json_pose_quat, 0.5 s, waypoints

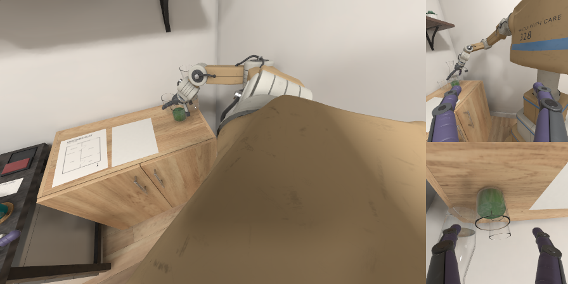R 445 -603 118, 56 -36 -74, 66 74 15, 126, tips 0 -74 146, 0 74 147. L 349 70 272, -51 -86 -7, -85 52 -9, 126, tips 0 75 146, 0 -74 147. Camera 46 -73 603, 22 -59 -78, -94 -35 0
{"right": {"position": [0.445, -0.603, 0.118], "rotation": [0.352, 0.358, 0.863, -0.062], "gripper": 0.126, "thumb": [0.000, -0.074, 0.146], "index": [0.000, 0.074, 0.147]}, "left": {"position": [0.349, 0.070, 0.272], "rotation": [0.578, 0.332, -0.652, 0.361], "gripper": 0.126, "thumb": [0.000, 0.075, 0.146], "index": [0.000, -0.074, 0.147]}}

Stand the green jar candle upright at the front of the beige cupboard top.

{"right": {"position": [0.439, -0.608, 0.112], "rotation": [0.327, 0.306, 0.887, -0.113]}}
